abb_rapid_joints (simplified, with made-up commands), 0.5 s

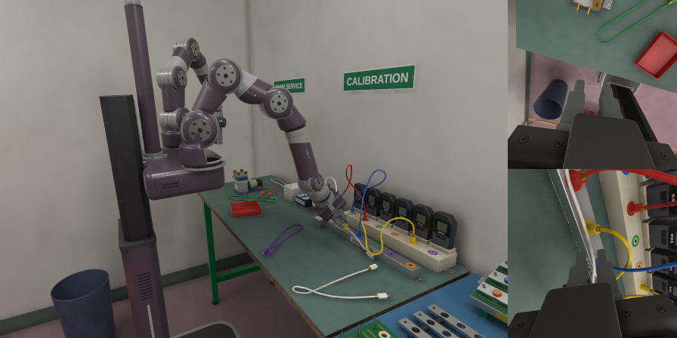R joints 16 30 76 58 -28 -24 -70, 516 -276 77, 62 2 -78, 78 -11 62, 15. L joints 42 1 30 110 0 38 -36, 294 396 304, 0 0 -100, 10 -99 0, 23. Torso joints 820. Base. Camera -150 -1020 533, 40 88 -25, 91 -42 -5
T_ROB_R: MoveAbsJ [16.1,30.0,76.4,57.7,-28.0,-23.9,-70.4], v10, fine, tool0;
T_ROB_R: g_MoveTo 15.0;
T_ROB_L: MoveAbsJ [41.7,1.3,30.5,110.0,0.4,38.0,-36.2], v10, fine, tool0;
T_ROB_L: g_MoveTo 22.8;
Set_torso [820.2];
Set_base [0.0,0.0,0.0];

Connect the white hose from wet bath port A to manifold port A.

T_ROB_R: MoveAbsJ [20.5,48.0,51.9,63.4,-63.7,-23.0,-41.9], v200, fine, tool0;
T_ROB_L: MoveAbsJ [41.8,1.2,30.5,110.1,0.4,38.0,-36.3], v10, fine, tool0;
